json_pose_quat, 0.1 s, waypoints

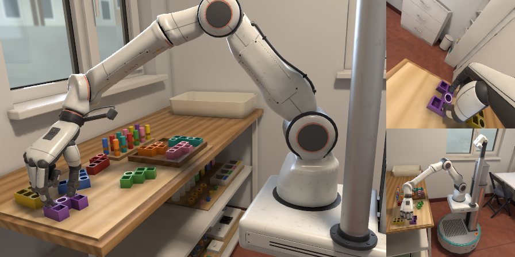R 612 316 42, 0 1 -100, 9 100 2, 19, tips 22 38 176, 21 95 178, 9 62 105, -14 57 94, -30 56 84. Base. Camera -63 840 426, 46 -85 -27, -89 -46 -5
{"arm": {"position": [0.612, 0.316, 0.042], "rotation": [0.001, 0.045, 0.999, 0.008], "gripper": 0.019, "thumb": [0.022, 0.038, 0.176], "index": [0.021, 0.095, 0.178], "middle": [0.009, 0.062, 0.105], "ring": [-0.014, 0.057, 0.094], "little": [-0.030, 0.056, 0.084]}, "base": [0.000, 0.000, 0.000]}

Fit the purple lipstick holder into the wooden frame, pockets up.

{"arm": {"position": [0.612, 0.316, 0.041], "rotation": [0.000, 0.047, 0.999, 0.010], "gripper": 0.001, "thumb": [0.022, 0.049, 0.174], "index": [0.023, 0.083, 0.175], "middle": [0.009, 0.061, 0.100], "ring": [-0.014, 0.057, 0.090], "little": [-0.029, 0.057, 0.080]}, "base": [0.001, -0.001, 0.000]}
